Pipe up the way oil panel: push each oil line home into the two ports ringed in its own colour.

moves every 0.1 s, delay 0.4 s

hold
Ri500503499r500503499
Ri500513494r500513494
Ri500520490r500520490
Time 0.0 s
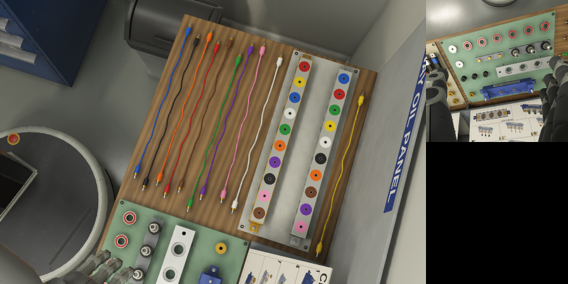C577 R435780236500600500557500582153t500408676i530590678m500590678r470590678e374657293

Ri500528482r500528482
Ri500522485r500522485
Ri500515489r500515489
Ri500508494r500508494
hold
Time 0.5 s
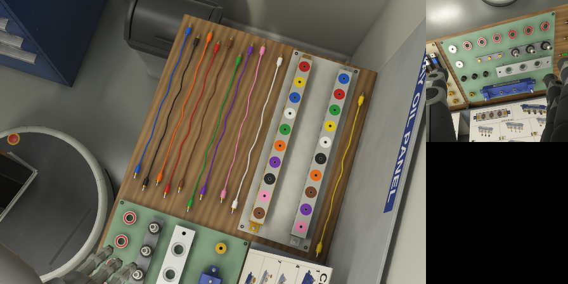C577 R435780236500600500557500582153t500407676i530613666m500590678r470613666e374657293

Rt500501500m500499500
R500499500t500509500m500491500
R500498500t500512500m500488500
Rt500511500m500489500
Rt500509499m500490499
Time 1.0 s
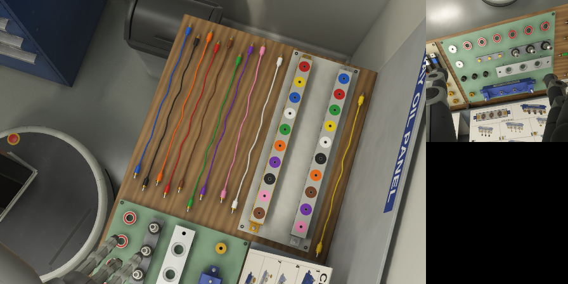C577 R435780236500600500557500582153t500407676i530624658m500590678r470624658e374657293

Rt500508499m500489499
Rt500507500m500489500
Rt500507500m500488500
Rt500507500m500488500
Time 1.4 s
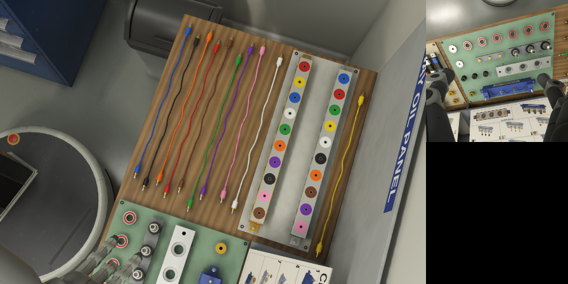C577 R435780236500600500557500582133t500420676i530623658m500576679r470623658e374657293

Rt500507500m500488500 B500500504
Rt500508500m500488500 B500500510
Rt500508499m500488499 B500500518
Rt500509500m500488495 B500500526
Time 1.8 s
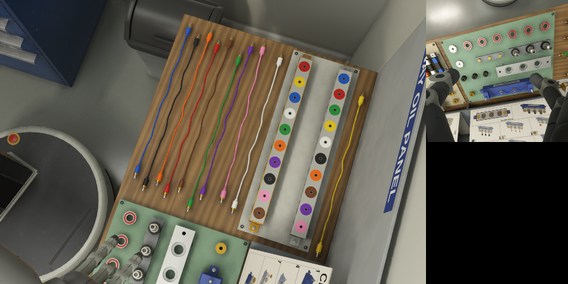C577 R435780236500600500557500582110t500428676i530623658m500562678r470623658e374657293

R500500501t500510500m500488489 B500500533
Rt500510500m500487483 B500500539
Rt500510500m500489487 B500500546
Rt500510499m500490492 B500500552
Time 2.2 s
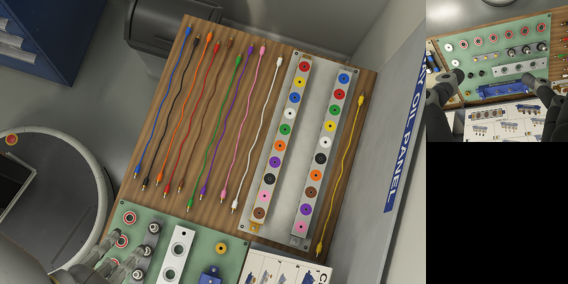C577 R438780242500600500553500585087t500437676i530623658m500547677r470623658e375657296

Rt500511493m500490498 B500500557
R500500501t500512488m500487499 B500500562
Rt500512484m500489500 B500500566
Rt500512487m500495500 B500500570
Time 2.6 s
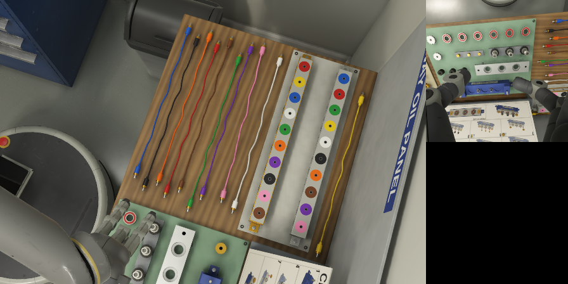C577 R447780258500600500541500591062t500447676i530623658m500532661r470623658e377657303

Rt500510492m500496500 B500500574
Rt500507497 B500500577
Rt500506500 B500500579
Rt500505501 B500500581
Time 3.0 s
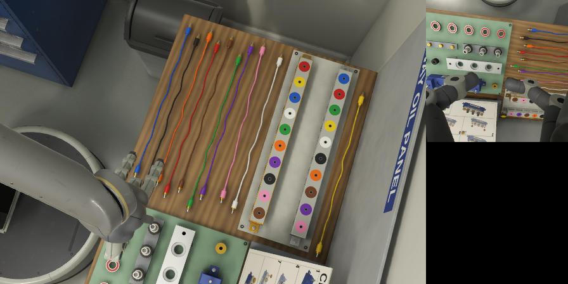C577 R455780285500600500521500598034t500463661i530623658m500520660r470623658e377657313

R500499500t500507500 B500500581
Rt500506500 B500500581
R500500500t500506500 B500500581
Rt500505500 B500500580
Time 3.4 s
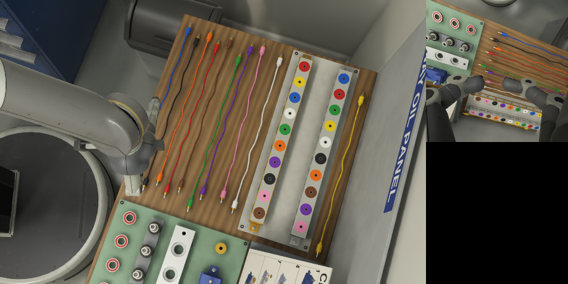C577 R458780321500600500494500600023t500472658i530623658m500518660r470623658e375657326

Rt500501499m500498499 B500500577
Rt500503498i500499501m500493497r500499501 B500500575
Rt500501499i500501499m500498499r500501499 B500500572
Rt500504499i500499501m500495498r500499501 B500500568
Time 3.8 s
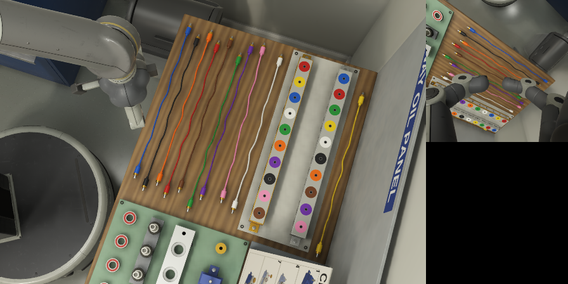C577 R451780354500600500469500595017t500478658i530623658m500518660r470623658e370657338

Rt500501501i500502498m500504502r500502498 B500500563
B500500559
B500500554
Ri500503497r500503497 B500500547
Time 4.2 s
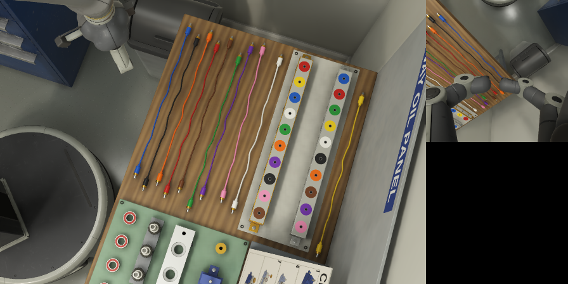C577 R439780381500600500449500586010t500480657i530623659m500513658r470622659e363657348

R501500499 B500500541
B500500534
B500500527
B500500520
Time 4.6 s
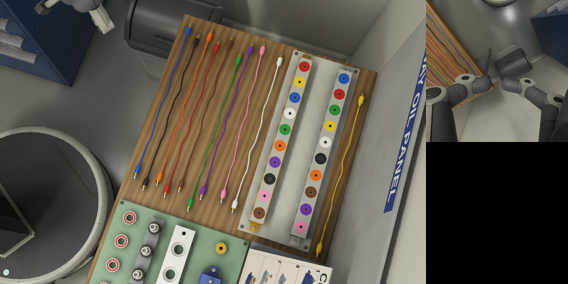C577 R428780396500600500437500578014t500480658i530622659m500517660r470622659e356657354

B500500513
R501500499 B500500506
B505500502
B515500500
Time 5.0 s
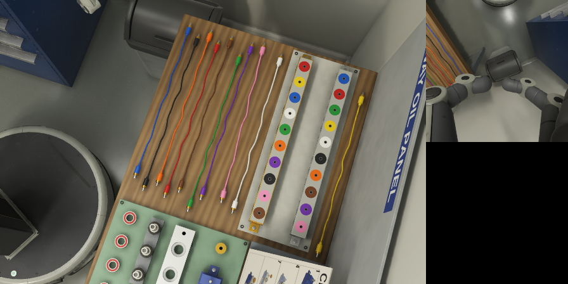C577 R419780405500600500430500571014t500480658i530622659m500517660r470622659e353657356

B528500499
B540500499
B549500500
B555500500
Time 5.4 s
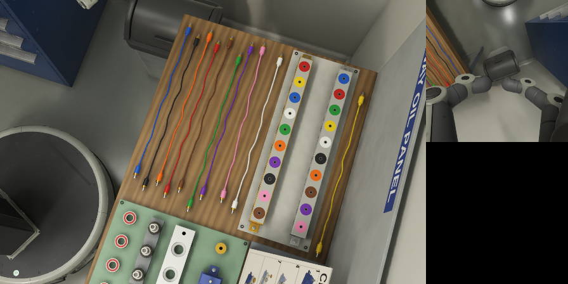C577 R421779407500600500430500571014t500480658i530622659m500517660r470622659e354657358

B560500500
B562500500
B560500500
B556500500
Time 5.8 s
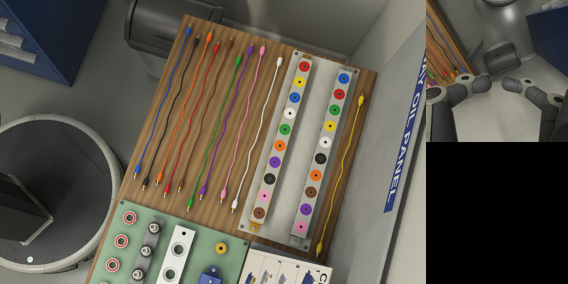C577 R436780422500600500430500571014t500480658i530622659m500517660r470622659e369657373

B550500500
B542500500
B531500500
B519500500
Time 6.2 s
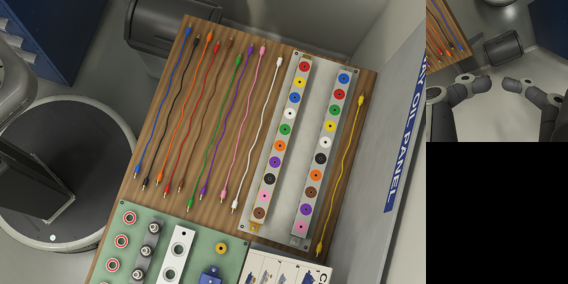C577 R457780443500600500430500571014t500480658i530622659m500517660r470622659e388657392

hold
B501500494
B499500484
B500500473
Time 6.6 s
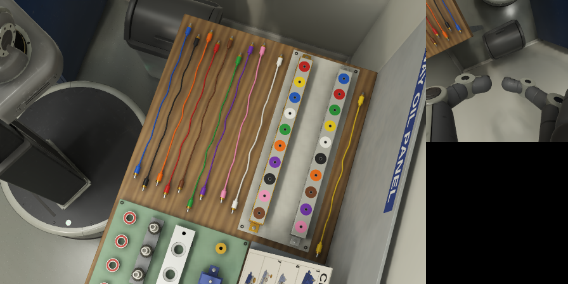C577 R466780452500600500430500571014t500480658i530622659m500517660r470622659e399657402

B500500464
R501500499 B500500455
B500500447
B500500439
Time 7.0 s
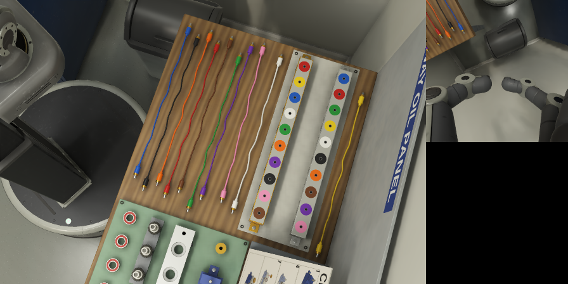C577 R471780446500600500434500575014t500480658i530622659m500517660r470622659e401657401

R501500499 B500500433
B500500429
B500500425
B500500423
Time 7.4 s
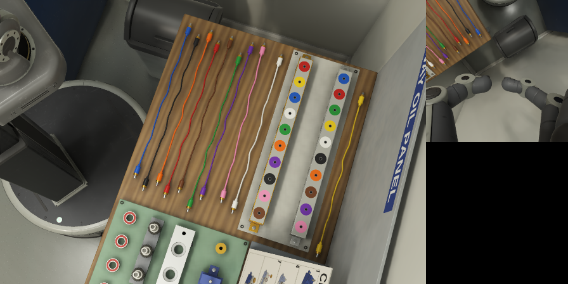C577 R485780427500600500448500585014t500480658i530622659m500517660r470622659e407657396

B500500423
B500500423
B500500426
B500500430
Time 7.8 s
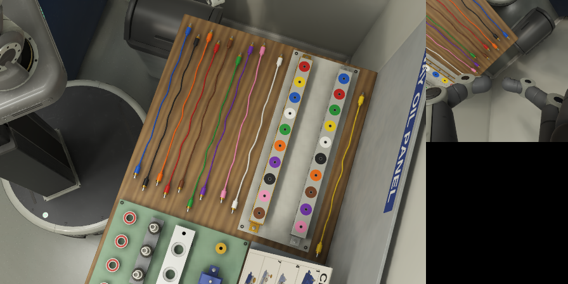C577 R497780402500600500466500594014t500480658i530622659m500517660r470622659e415657386

B500500435
B500500440
B500500448
B500500457
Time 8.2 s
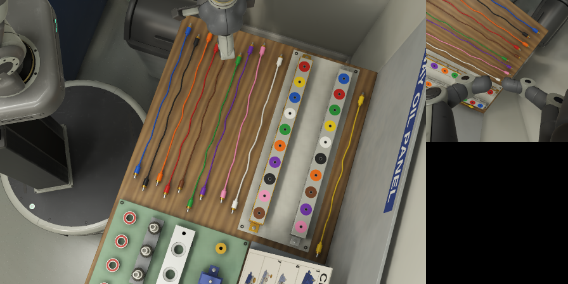C577 R504780372500600500489500599014t500480658i530622659m500517660r470622659e421657376

R500499501 B500500466
B500500475
R500500501 B500500485
R500500502
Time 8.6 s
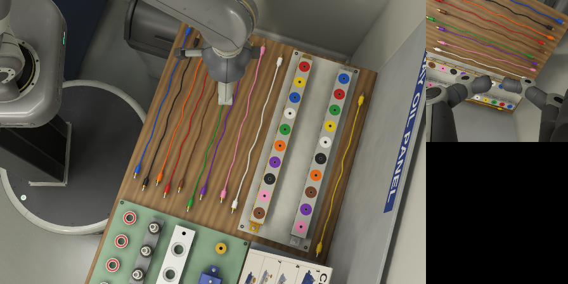C577 R504780349500600500507500600014t500480658i530622659m500517660r470622659e423657367

hold
R500500500
hold
hold
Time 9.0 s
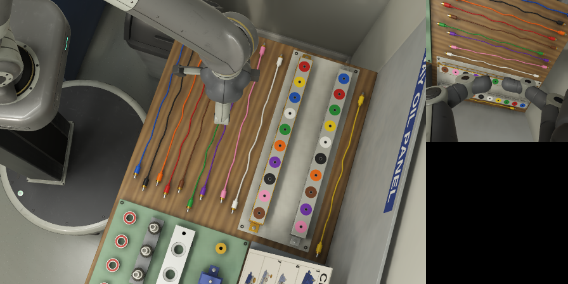C577 R504780344500600500511500599014t500480658i530622659m500517660r470622659e423657365

hold
hold
hold
R501501501500501500500
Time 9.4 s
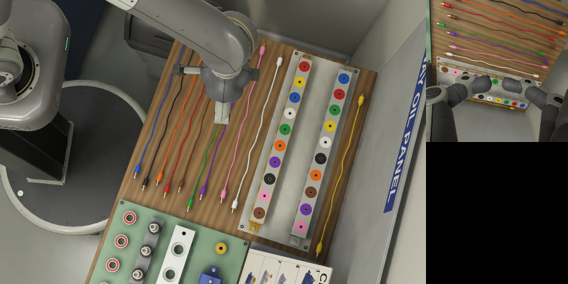C577 R504780344500600500510500599014t500480658i530622659m500517660r470622659e423657365

R501502503501503500500
R502504504502504499500
R503505505503506499500
R504506507503508499500e504501496
R505508508504509498500e504501495
R505509509505511498500e505502496
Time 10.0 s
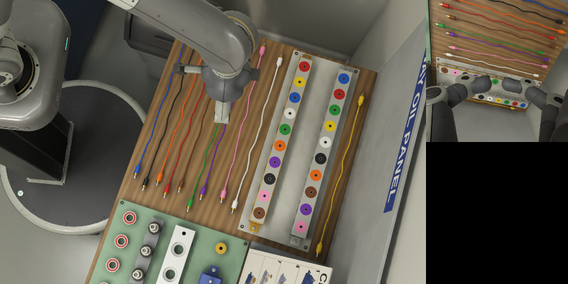C577 R504780345500600501513499599014t500480658i530622659m500517660r470622659e424657365

R506510511505512498500e506503496
R507511512506514498500e506503495
R508511514507516499500e507503494
R509511514507518499500e508503494
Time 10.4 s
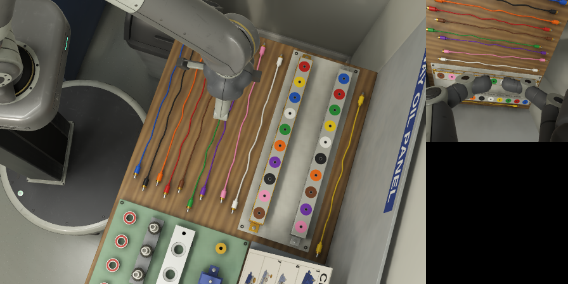C577 R507784349503600507528492596014t500480658i530622659m500517660r470622659e426658364

R510512514508520499500e508503493
R510513514509521499500e509504491
R511512514510523499500e508504490
R511512514510525500500e508504489
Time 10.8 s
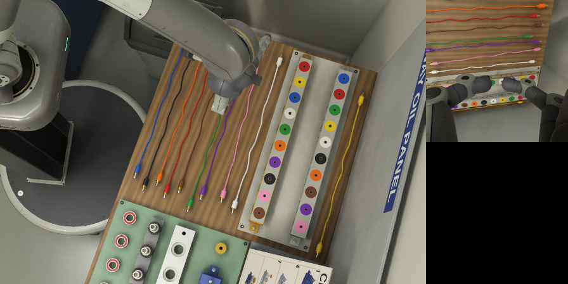C577 R510788354507599514548484587014t500480658i530622659m500517660r470622659e430660361

R511512514511526501500e509505488
R512512514512528502500e509505487
R512511512513529502500e509505485
R512510511513530503500e508505483
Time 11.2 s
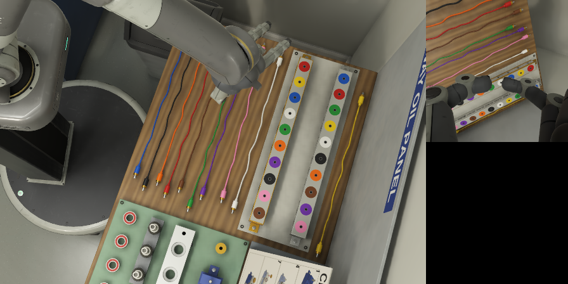C577 R516795362515596525577473558014t500480658i530622659m500517660r470622659e434662357

R513509510514532504500e508506482
R513508508515534505500e507506481
R512507507516535506500e506506479
R511507505516535507500e506507478
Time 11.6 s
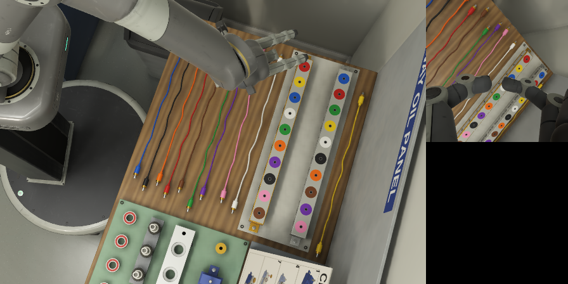C577 R522800368524591533595470513014t500480658i530622659m500517660r470622659e438664351

R511506503517535508500e505507477
R512504502517536508500e503507476
R511502502516536508500e501506477
R510499504515536508500e500505479
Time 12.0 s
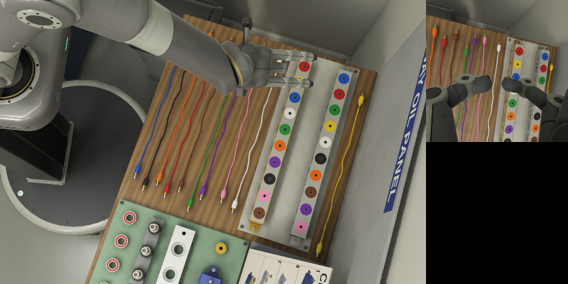C577 R527803371534586538591481463014t500480658i530622659m500517660r470622659e441667343

R509497506513534508500e499504482
R507495507510532507500e498503486
R505495506509531507500e498502488
R503495504509532508500e499503489
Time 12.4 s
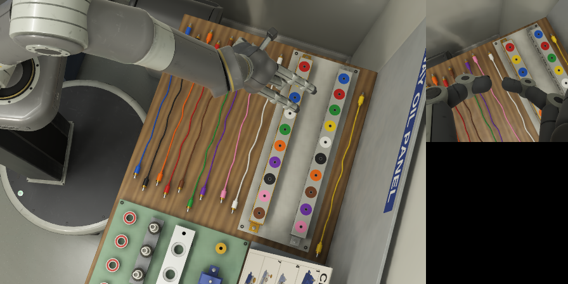C577 R533804372546581536551509414014t500480658i530622659m500517660r470622659e442670334

R503495499510533509500e500503490
R502497496511533510500e501504490
R500498494511533510500e502505490
R499499491511533510500e501505490
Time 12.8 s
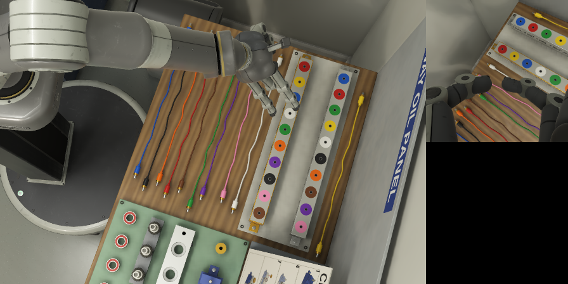C577 R535803374551583524502527404014t500480658i530622659m500517660r470622659e441671329

R498500485509533510500e501505490
R495502475507532511500e500506487
R493503464503530511500e499506485
R492503455500526511500e498506484
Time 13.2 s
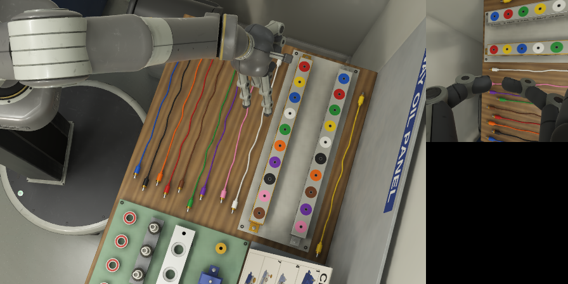C577 R535802372548586514456538419014t500480658i530622659m500517660r470622659e442673324

R489503449498521511500e496506484
R486503447497518512500e495505484
R483503447496516512500e496505485
R481502451496513512500e496505486
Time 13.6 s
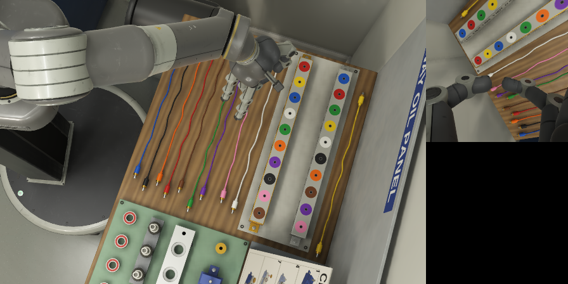C577 R532803356535594499415531457014t500480658i530622659m500517660r470622659e441675318

R480501456498512512500e495505487
R479500460499511511500e495504488
R478499465499510511500e495504489
R479498471499509510500e496504490
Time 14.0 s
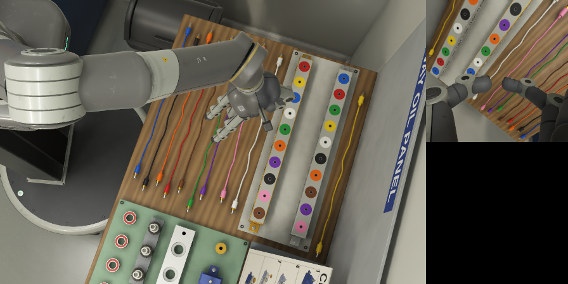C577 R525804335519598489404516478014t500480658i530622659m500517660r470622659e438678311

R480498475500508509500e496504491
R482498478501506509500e496504492
R483498481502505508500e497504492
R485497484502505507500e497503493
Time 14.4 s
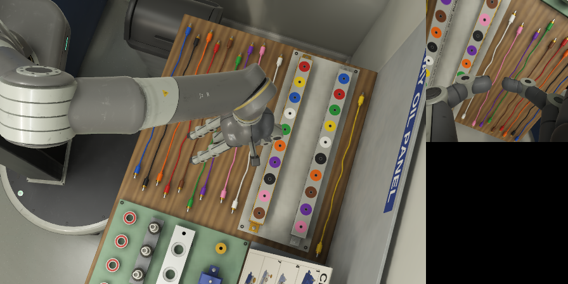C577 R514804319500599487400499494014t500480658i530622659m500517660r470622659e435679305

R487497487501505506500e497503494
R489498490501504505500
R491498492501503504500
R493498493501502503500
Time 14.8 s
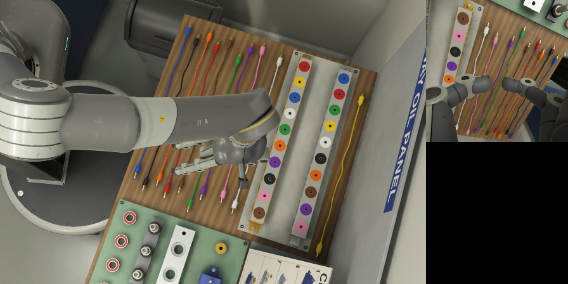C577 R505802309485598490401486505014t500480658i530622659m500517660r470622659e433680302

R495499496501501502500
R497499498500501502500
hold
R500500500500500500500
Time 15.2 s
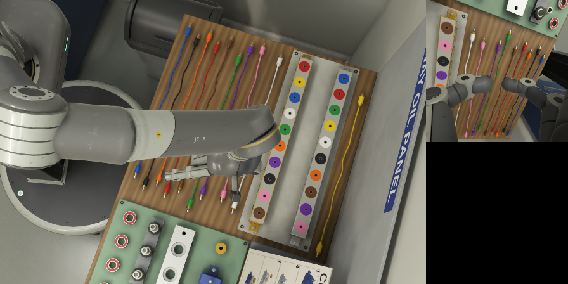C577 R501801306480598493402480509014t500480658i530622659m500517660r470622659e432681300

hold
hold
R503509500500503500500
R505520499500507500500
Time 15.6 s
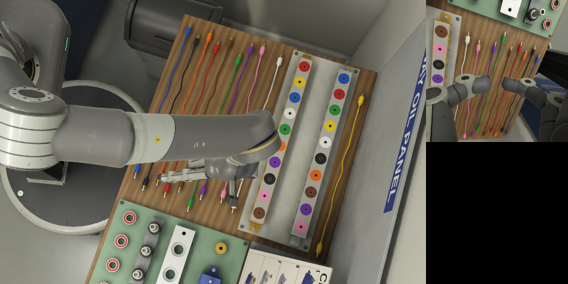C577 R500801305478597493403478510014t500480658i530622659m500517660r470622659e432681300

R508532497500511500500e515525485
R510539496500515500500e516534480
R511541496500516500500e517533485
R510538497500514499500
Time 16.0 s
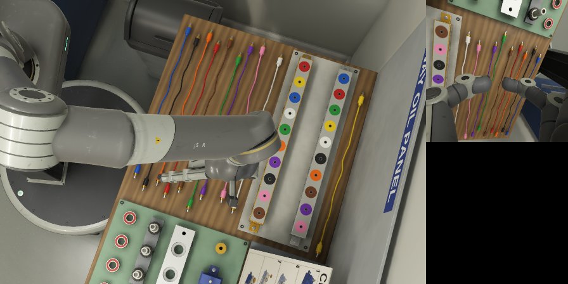C577 R501804305477597494403478513014t500480658i530622659m500517660r470622659e435684299

R508529498500510499500
R505518498499507499500e506516494
R502508499
R500502499500501500500
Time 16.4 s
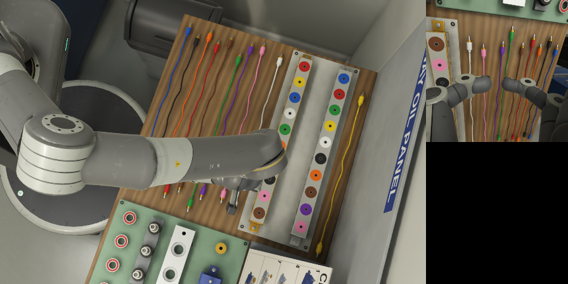C577 R505821303476597500409477534014t500480658i530622659m500517660r470622659e442698292

hold
hold
R499506501500496499500
R498512501500493499500
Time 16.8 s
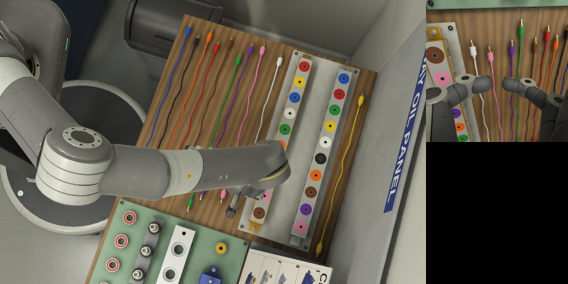C577 R507828302476597502412478543014t500480658i530622659m500517660r470622659e444703291

R498518502500490500500
R498523502500487500500
R497527502500485500500
R497526501500485500500
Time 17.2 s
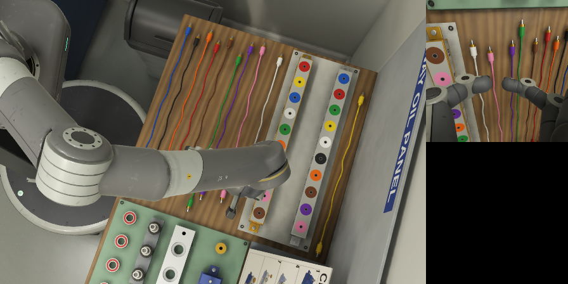C577 R506831302477597500410478538014t500480658i530622659m500517660r470622659e444704290

R498524501500488500500
R499521501500492499500
R499516501e503511497
R499512501e502509497
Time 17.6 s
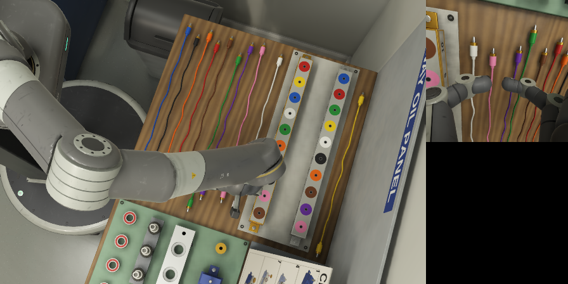C577 R505842303477597496404478517014t500480658i530622659m500517660r470622659e448711289

R500506500e501504499
Rt500504500i500502498m500496500r500502498e501503500
Rt500505501m500495500
R499503500500500502500m500495500
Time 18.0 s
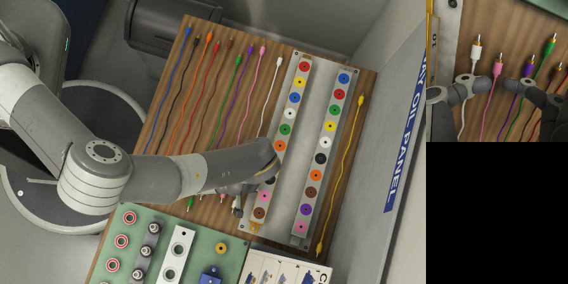C577 R505849303478597494403479510014t500481657i530622659m500517660r470622659e449716288

Rt500504500i500503497m500495500r500503497
Rt500504500m500495500
Rt500504500m500495500
Rt500504500m500495500
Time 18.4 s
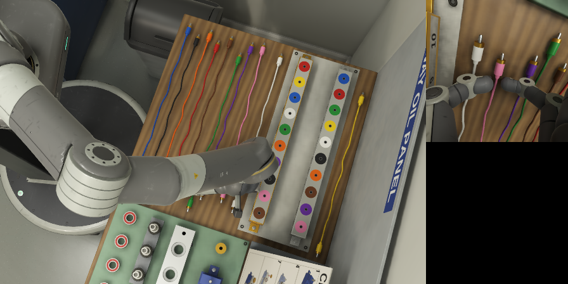C577 R506849303480598494402480510007t500483658i530622660m500514660r470622660e449716288

Rt500504500m500495500
Rt500501499i500503497m500496498r500503497
Rt500505497i500500499m500491494r500500499
Rt500509495i500496503m500486491r500496503
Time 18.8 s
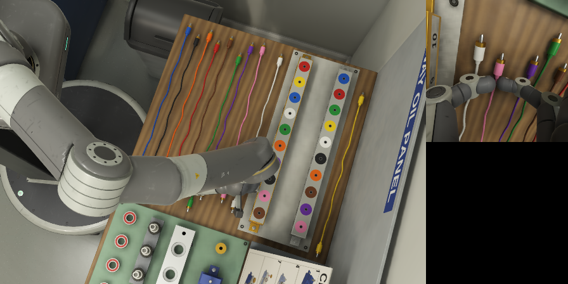C577 R506849303479598494403479510000t500487658i530621660m500509661r470621660e449716288

Rt500510495i500494505m500485490r500494505
Ri500494504r500494504
R498501500i500496503r500496503
R498499500i500496502r500496502
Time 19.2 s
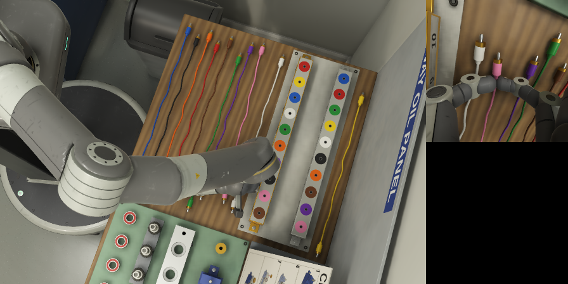C577 R505849303479597494403479510000t500487658i530619662m500508661r470619662e449716288

R498496500i500494504r500494504
R499491500i500496503r500496503
R500483500i500494503r500494503
R501475500501501500500i500497501r500497501
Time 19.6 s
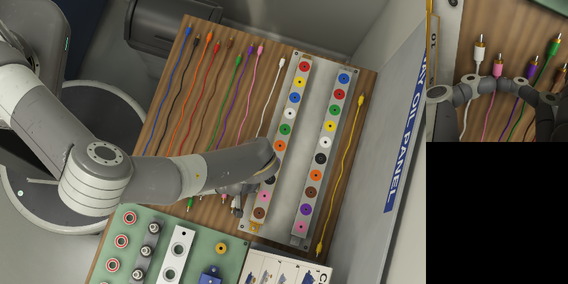C577 R505849303478597494403479510000t500488658i530611668m500508661r470611668e449716288

R505467500503504497500i500499500r500499500
R510460499507508493500i500496502r500496502e475479490
R512458499509511492500i500494503r500494503e470482486
R512461499510512491500
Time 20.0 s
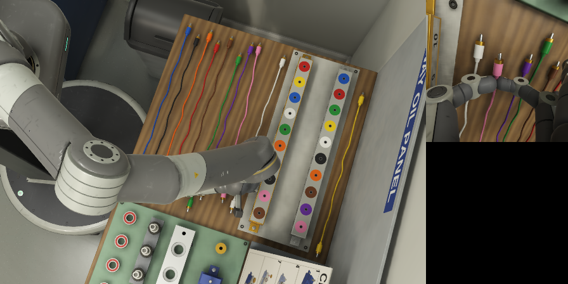C577 R505844303478597494403479510000t500488658i530604672m500508661r470604672e447711289

R514463500510512491500i500496502r500496502e470489487
R514463500510512491500i500496501r500496501e468498482
R513463499511512491500i500497501r500497501e466507477
R513463499511512490500r500497501e466512476
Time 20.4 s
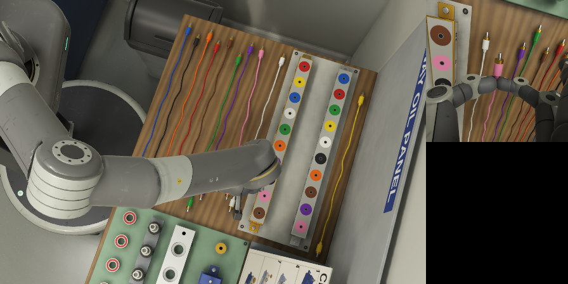C577 R510824303491599508403489523000t500488658i530599675m500508661r470599675e435702284

R514463499510512490500i500499500e468513479
R513463500510512491500e471513482
R513465501510512491500e473513484
R512468500510511491500e476514486
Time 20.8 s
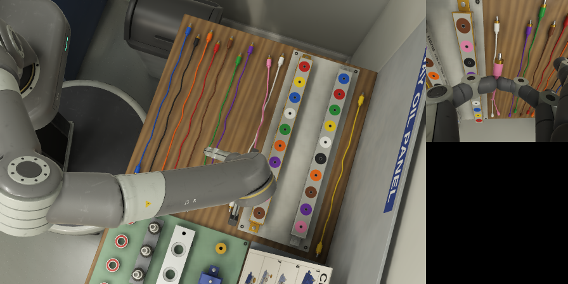C577 R516809304505598522408497538000t500488658i530595676m500508661r470595676e421703276

R509475500508508493500e482516488
R506484500505505495500e488512492
R504492501502503497500e494505497
R501497501501501499500e498501499
